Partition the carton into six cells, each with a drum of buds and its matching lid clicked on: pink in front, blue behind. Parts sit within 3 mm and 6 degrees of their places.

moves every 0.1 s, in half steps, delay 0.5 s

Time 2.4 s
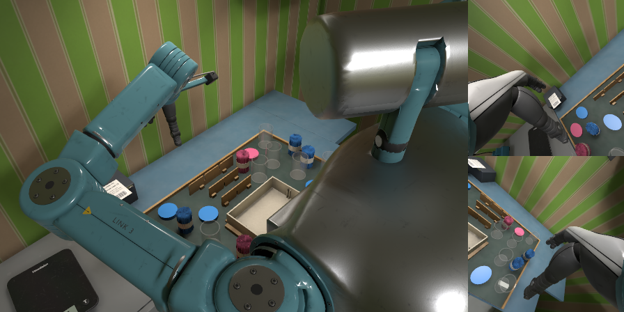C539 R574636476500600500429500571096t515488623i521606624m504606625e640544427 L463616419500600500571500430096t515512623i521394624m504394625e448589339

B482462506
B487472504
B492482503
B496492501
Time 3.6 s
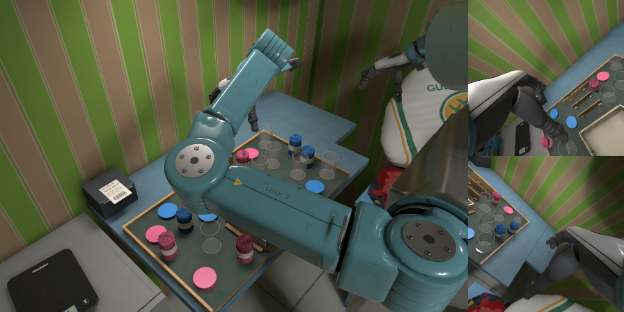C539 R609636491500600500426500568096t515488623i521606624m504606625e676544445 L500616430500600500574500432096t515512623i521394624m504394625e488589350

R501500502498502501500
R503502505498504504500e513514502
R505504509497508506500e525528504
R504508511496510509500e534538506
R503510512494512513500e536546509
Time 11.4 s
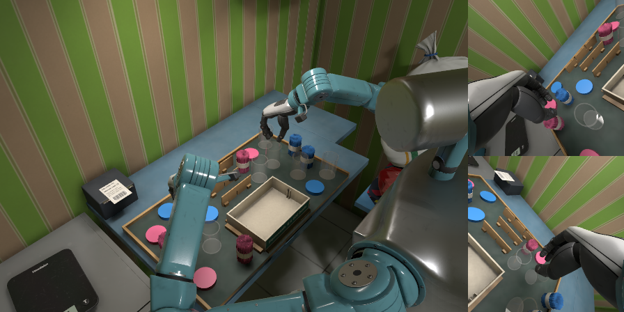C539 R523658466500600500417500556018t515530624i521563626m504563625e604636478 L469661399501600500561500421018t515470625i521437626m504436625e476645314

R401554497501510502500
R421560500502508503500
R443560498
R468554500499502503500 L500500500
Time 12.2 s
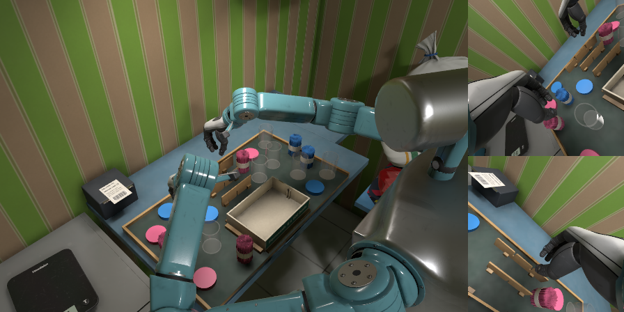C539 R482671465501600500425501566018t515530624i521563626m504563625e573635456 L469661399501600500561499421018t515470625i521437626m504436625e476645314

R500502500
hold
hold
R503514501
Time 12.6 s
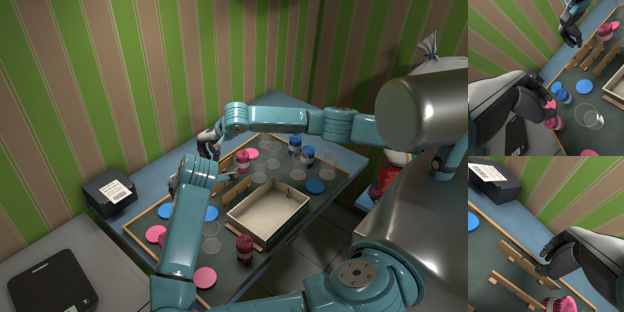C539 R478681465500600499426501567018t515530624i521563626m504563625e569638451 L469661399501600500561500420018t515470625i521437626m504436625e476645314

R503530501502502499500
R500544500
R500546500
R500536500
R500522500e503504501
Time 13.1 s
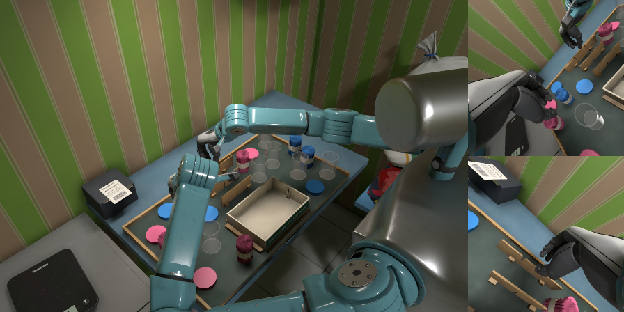C539 R478681465500600499426500567018t515530624i521563626m504563625e570639451 L469661399501600500561500421018t515470625i521437626m504436625e476645314

R500510500
R500502500
hold
hold
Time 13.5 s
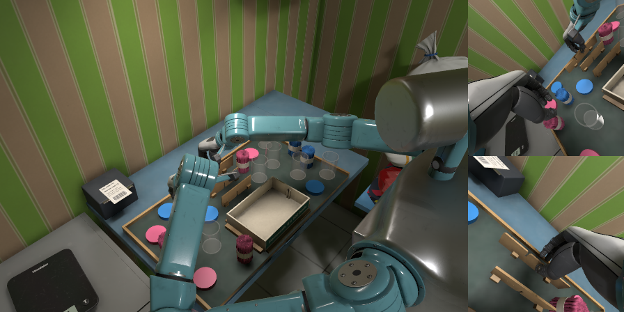C539 R478690465500600500426500568018t515530624i521563626m504563625e570643450 L469661399501600500561499421018t515470625i521437626m504436625e476645314

R500502500t500505500i500494500m500495500
R500504500
Rt500505500i500493500m500494500
Rt500505500i500493500m500494500
Rt500504500i500493500m500494500
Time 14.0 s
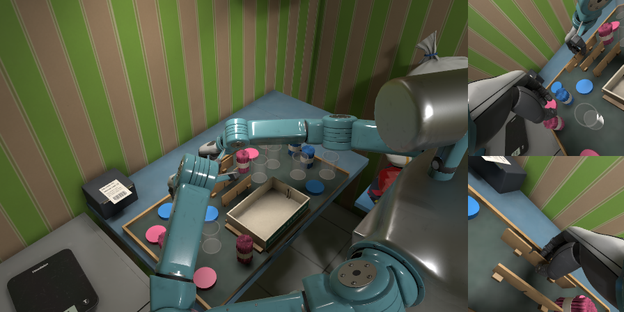C539 R478692465500600500426500568018t515530624i521563626m504563625e570643450 L469661399501600500561500421018t515470625i521437626m504436625e476645314

Rt500504500i500494499m500494500
Rt500505500
R500498500t500505498i500495498m500499499
R500480500t501510496i499493497m500498498
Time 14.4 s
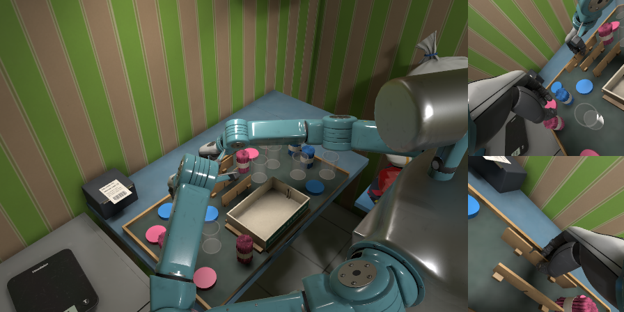C539 R478693465500600500426500568006t515536624i521556626m504557626e570643450 L469661399501600500561500421018t515470625i521437626m504436625e476645314

R500458500t501514494i499490496m500496497
R500432500t501513495
R505414497
R523412480
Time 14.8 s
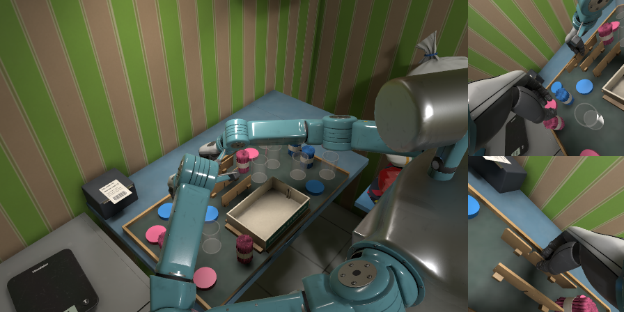C539 R478692465500600500426500568000t515538625i521552626m504553626e570643450 L469661399501600500561499421018t515470625i521437626m504436625e476645314

R546422459502500499500
R569448439e537494543
R585476423502500496500
R594496415
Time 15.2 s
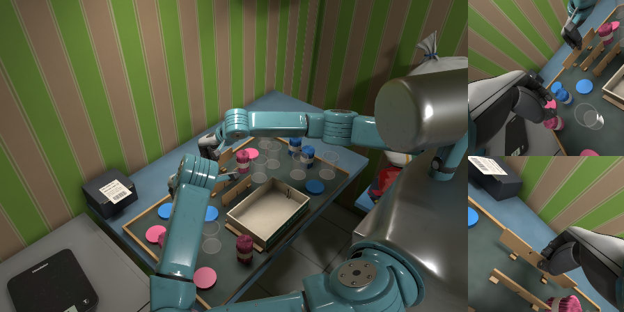C539 R479679464500600500426500568000t515539624i522551626m504553625e570637452 L469661399501600500561500421018t515470625i521437626m504436625e476645314

R595502412502500496500e528498528
R593510413502500496500e521474525
R592516416501500495500e512472516
R582522427e504474507
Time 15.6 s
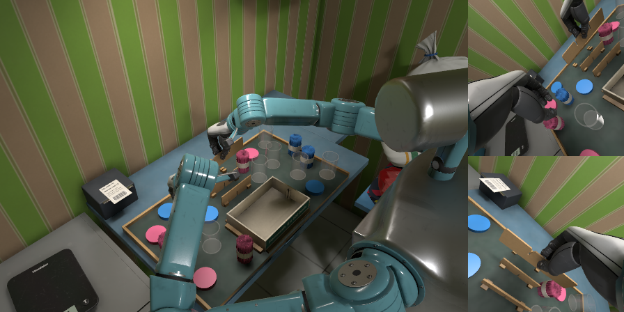C539 R492667452500600502426499568000t515539624i522551626m504553625e577636461 L469661399501600500561500420018t515470625i521437626m504436625e476645314

R565528441500500496500e500472504
R544530460500500496500e495474499
R525530476e495482499
R510524490e496492498
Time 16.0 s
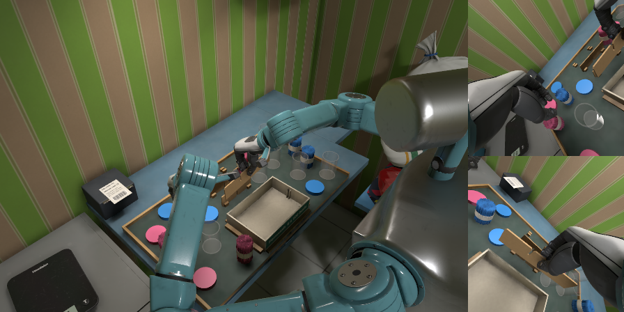C539 R512668434502600504426498567000t515539624i522551626m504553625e582634466 L469661399501600500561500421018t515470625i521437626m504436625e476645314

R503514498
R500508500
hold
hold
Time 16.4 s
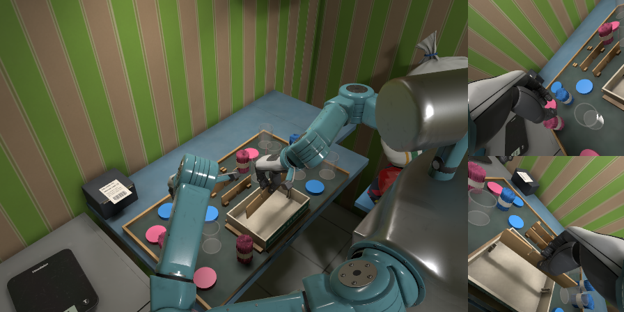C539 R522674425504600505426499567000t515539624i522551626m504553625e581629466 L469661399501600500561499421018t515470625i521437626m504436625e476645314

hold
R500508500505504504500
R498516501507508508500
R499520498504506507500
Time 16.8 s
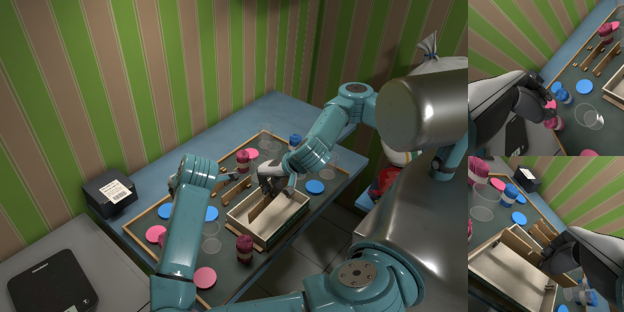C539 R523676425504600505426500567000t515539624i522551626m504553625e581629466 L469661399501600500561500421018t515470625i521437626m504436625e476645314

R499520498
R499514498
R498508497498500501500
R500508500494500506500
R502512503492500507500
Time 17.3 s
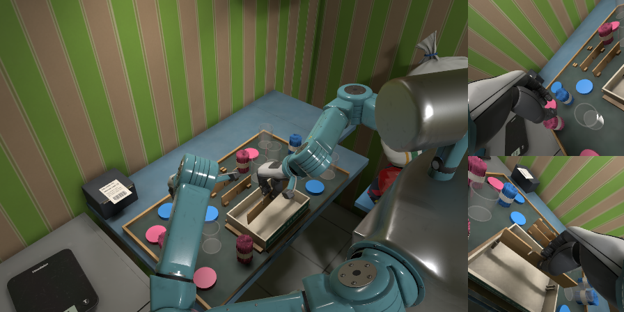C539 R522679425501600507429496570000t515539624i522551626m504553625e580631465 L469661399501600500561499421018t515470625i521437626m504436625e476645314

R502514503494500506500
R501514502
R500508500
hold
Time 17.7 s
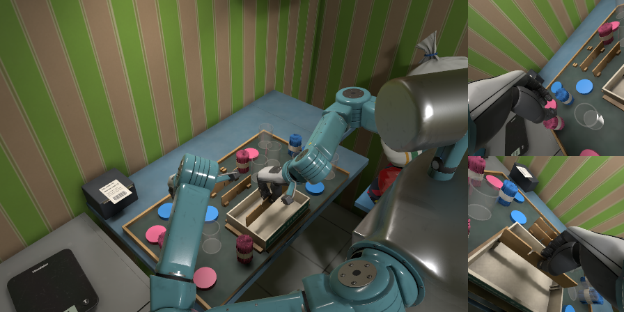C539 R522681424499600506429495570000t515539624i522551626m504553625e581633465 L469661399501600500561499421018t515470625i521437626m504436625e476645314

hold
R500512500
R499524498
R500530500
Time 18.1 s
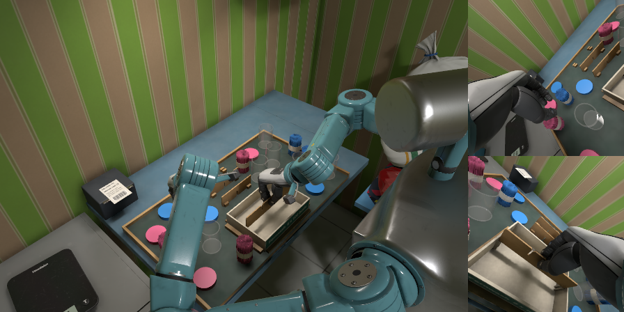C539 R522684425496600503429495570000t515539624i522551626m504553625e583635467 L469661399501600500561499421018t515470625i521437626m504436625e476645314

R500530500t502513496
R500522500
R500516500
R500508500
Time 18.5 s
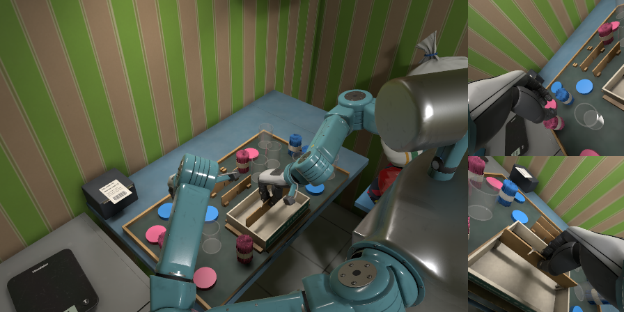C539 R522685425496600503429495570000t515539624i522551626m504553625e583636466 L469661399501600500561500421018t515470625i521437626m504436625e476645314

hold
hold
Rt502510496i499493497m501497498
R500500500t501503499i500497499m500499499
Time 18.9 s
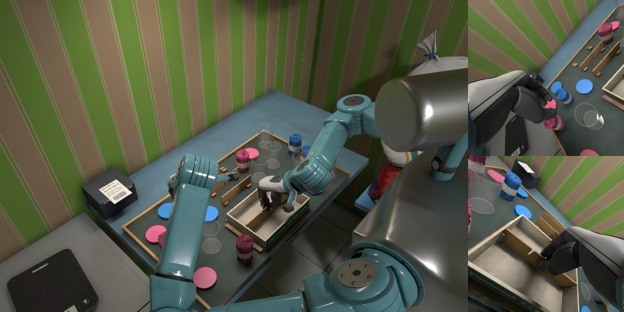C539 R522691425496600503429495570000t515539624i522551626m504553625e584639466 L469661399501600500561499421018t515470625i521437626m504436625e476645314

Rt500499500i500501500m500501500
Rt500499500i500501500
Rt500498500i500502500m500502500
R500496500t500498500i500502500m500503500e498490501
R500478500t500494500i500508500m500506500
R498456504t500493500i500510500m500508500
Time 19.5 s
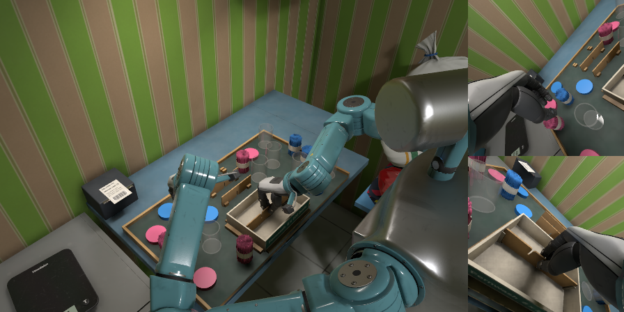C539 R522692425496600503429495570001t515537624i522553626m504554625e584640466 L469661399501600500561499421018t515470625i521437626m504436625e476645314

R488436519t500495500
R472428539499498498500t500498500i499504500
R452442572498496497500e518456519
R435464596497496495500e520466518
R435488596497496495500e513486511
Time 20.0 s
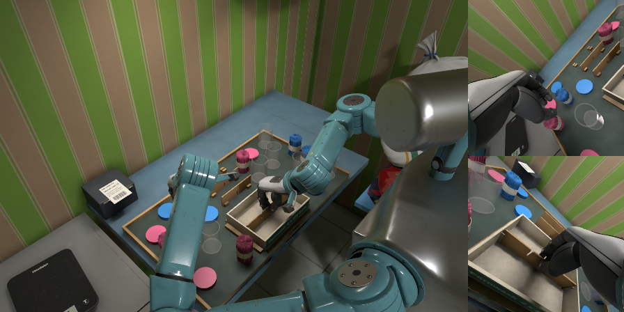C539 R522689425496600503429495570009t515534624i522557626m504558625e583636466 L469661399501600500561500421018t515470625i521437626m504436625e476645314

R445508581e504500502
R464524553499498498500
R480530530
R491526512
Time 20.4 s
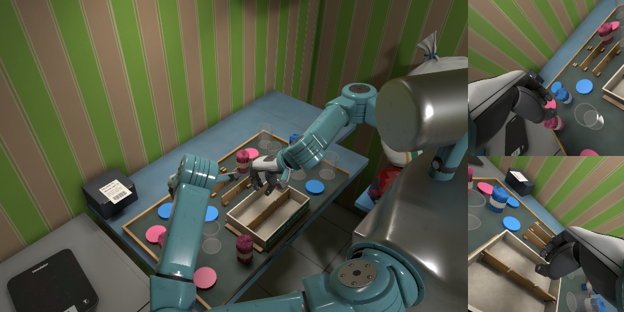C539 R514676436498600502428497569018t515530624i521563626m504563625e586628470 L469661399501600500561500421018t515470625i521437626m504436625e476645314

R498516504
R500510500
hold
hold
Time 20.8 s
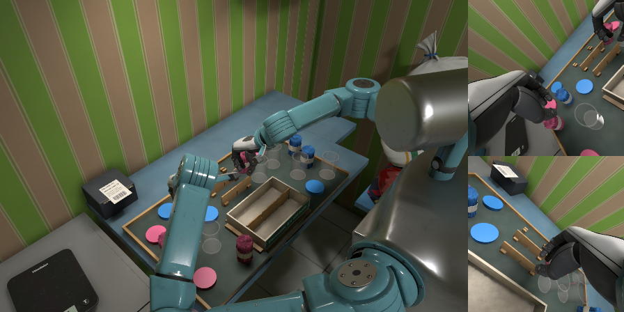C539 R504678451501600500426500568018t515530624i521563626m504563625e587629470 L469661399501600500561500421018t515470625i521437626m504436625e476645314

hold
R502514499
R502530499
R500542500498498501500
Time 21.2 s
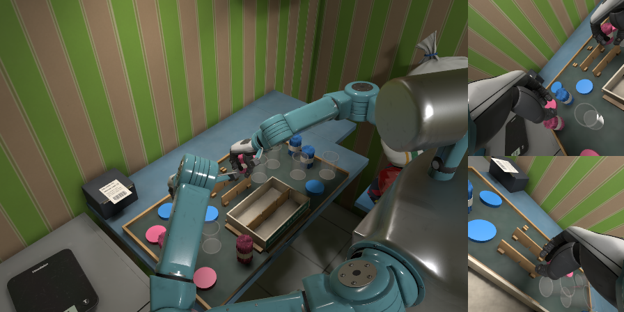C539 R504681452500600500426500568018t515530624i521563626m504563625e587630470 L469661399501600500561500421018t515470625i521437626m504436625e476645314

R499546498
R500538500500500500500
R500522500
R500510500
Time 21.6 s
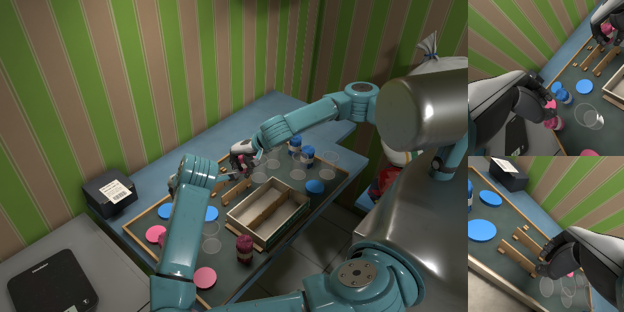C539 R504683452500600500426500568018t515530624i521563626m504563625e587632470 L469661399501600500561500421018t515470625i521437626m504436625e476645314

hold
hold
hold
R500502500t500505500i500494500m500495500
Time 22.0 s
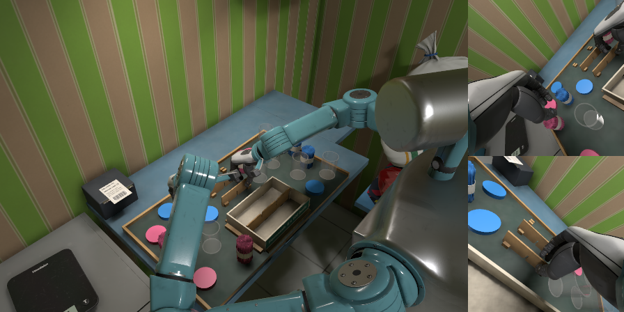C539 R504691452500600500426500567018t515530624i521563626m504563625e587637469 L469661399501600500561499421018t515470625i521437626m504436625e476645314

R500504500
Rt500505500i500494500m500495500
Rt500504500i500493500m500495500
Rt500504500i500494500m500495500
Rt500504500i500494499m500495500
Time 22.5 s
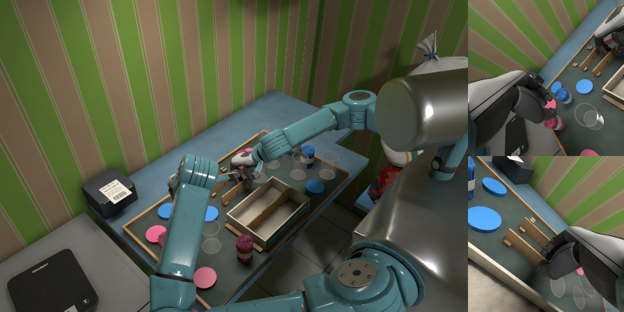C539 R504692452500600500426500567018t515530624i521563626m504563625e587637469 L469661399501600500561500421018t515470625i521437626m504436625e476645314

Rt500505500m500495500
R500496500t500502499i500496499m500500499
R500480500t501507497i500494498m500499499
R502462499500498500500t501512495i499490496m501498498e501474506
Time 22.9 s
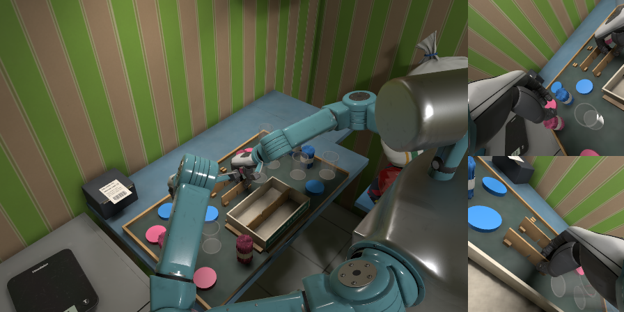C539 R504693452500600500426500567005t515536624i521555626m504556625e587637469 L469661399501600500561499421018t515470625i521437626m504436625e476645314

R508448493503486501500t501513495m501497498e510464513
R515440489503470501500i499490496
R519448484502456499500m500496498
R522460482503448498500
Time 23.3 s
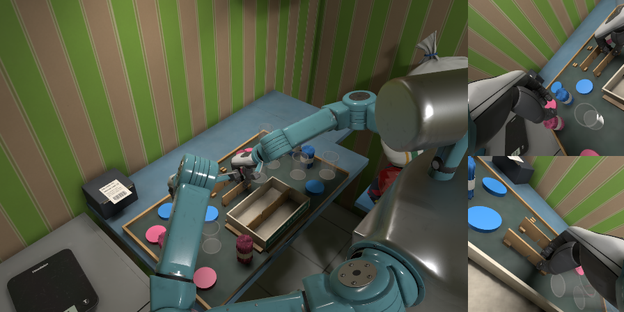C539 R504691452500600500426500567000t515538624i521552626m504553625e587637469 L469661399501600500561499421018t515470625i521437626m504436625e476645314

R523470480504446500500
R523476480503446501500
R526482480503446501500e539484519
R526486480504444500500
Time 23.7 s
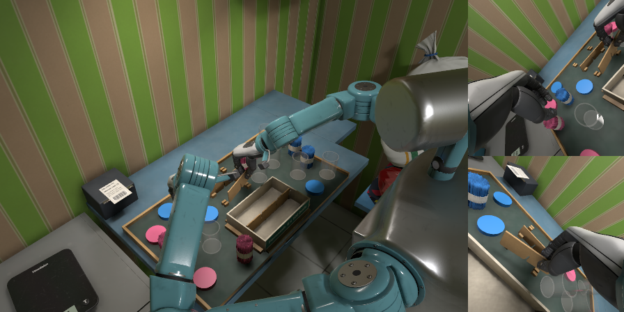C539 R506680449500600502414499551000t515539624i521552626m505554625e592630473 L469661399501600500561500420018t515470625i521437626m504436625e476645314

R524488481504444500500
R524490481503446498500
R524492481503446498500
R524494481504444500500
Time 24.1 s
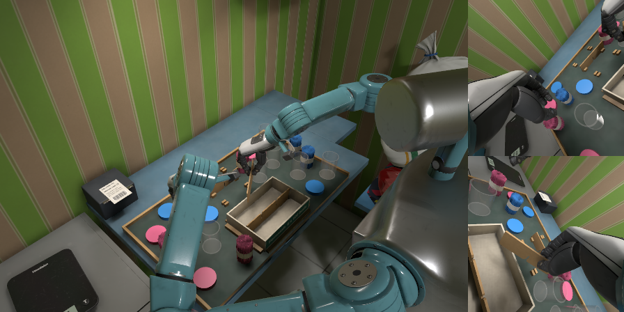C539 R511674445498600504401497513000t515539624i522551626m504554625e600626477 L469661399501600500561499421018t515470625i521437626m504436625e476645314

R525496479504444500500
R524500481504446500500
R520504483503452501500
R518508487502460499500
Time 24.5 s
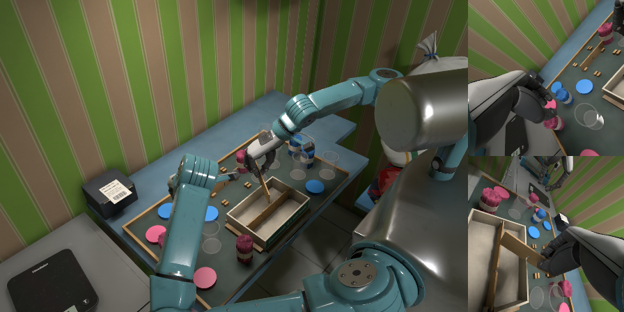C539 R517672441496600506404498472000t515539624i522551626m504554625e605625480 L469661399501600500561500421018t515470625i521437626m504436625e476645314

R513512490502470499500
R508516493502480499500e497504499
R504516495
R502512499t502512496
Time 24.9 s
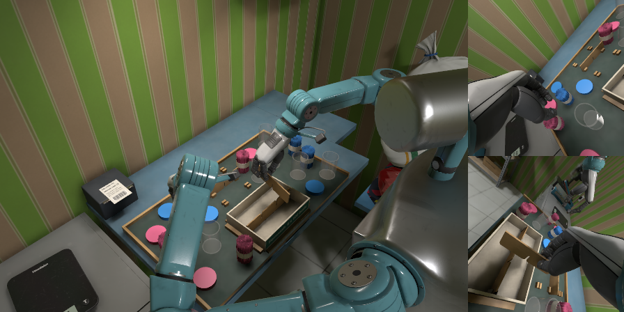C539 R521671437493599507422499438000t515539624i522551626m504554625e607627480 L469661399501600500561500421018t515470625i521437626m504436625e476645314

R500508500
hold
hold
hold
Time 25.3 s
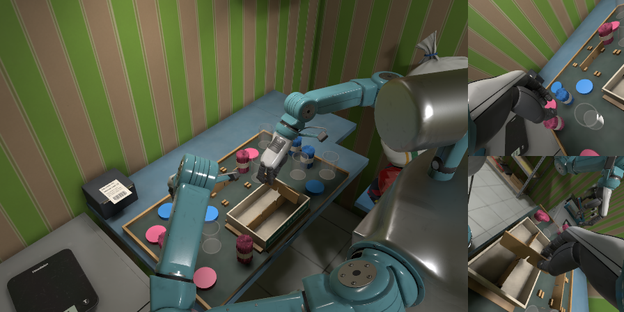C539 R523674435492599507433500426000t515539624i522551626m504554625e607628480 L469661399501600500561499421018t515470625i521437626m504436625e476645314

R499506503492508502500
R498514504485516506500
R499522503487512505500
R500524500
R501518497
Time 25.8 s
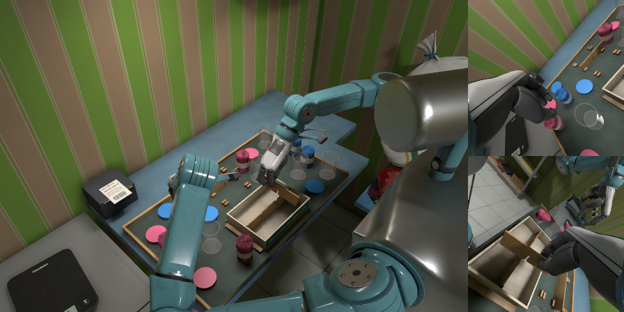C539 R523675435492599507432500426000t515539624i522551626m504553625e607628480 L469661399501600500561500421018t515470625i521437626m504436625e476645314

R502510496
R502512499496500493500
R498518504491500489500
R494524506490500490500
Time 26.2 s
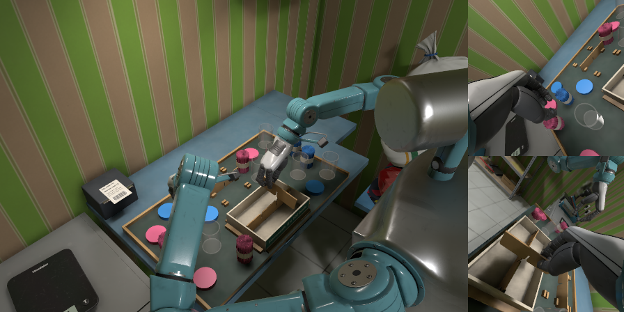C539 R523679436490599500427492432000t515539624i522551626m504553625e610633480 L469661399501600500561500420018t515470625i521437626m504436625e476645314

R496526505493500492500
R498530501497500495500
R498532501
R498530501
